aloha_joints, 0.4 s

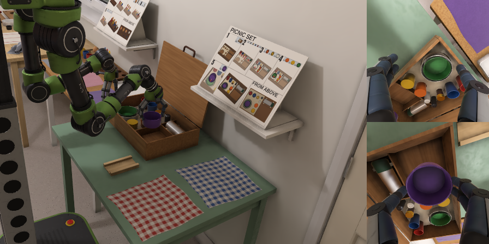R joints -27 11 102 -23 -80 -146, 540 -29 175, -1 0 -100, -99 16 1, 84, tips 0 -49 145, 12 52 146, -12 52 147. L joints 2 -7 121 -25 -82 -143, 456 280 164, 0 0 -100, 73 68 0, 118, tips 0 68 146, 12 -67 147, -12 -67 147. Torso joints 678. Base. Camera -219 -1369 1027, 50 71 -49, 84 -53 9
[0.035, -0.118, 2.108, -0.437, -1.431, -2.493, 0.94, 0.000, 0.068, 0.146, 0.012, -0.067, 0.147, -0.012, -0.067, 0.147, -0.478, 0.195, 1.781, -0.394, -1.399, -2.554, 0.67, 0.000, -0.049, 0.145, 0.012, 0.052, 0.146, -0.012, 0.052, 0.147, 0.678, 0.000, 0.000, 0.000]

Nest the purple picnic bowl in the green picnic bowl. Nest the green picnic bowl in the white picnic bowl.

[0.158, -0.347, 2.320, -0.361, -1.364, -2.623, 0.94, 0.000, 0.068, 0.146, 0.012, -0.067, 0.147, -0.012, -0.066, 0.147, -0.639, 0.308, 1.628, -0.426, -1.385, -2.484, 0.55, 0.000, -0.035, 0.144, 0.012, 0.039, 0.146, -0.012, 0.040, 0.147, 0.678, 0.000, 0.000, 0.000]
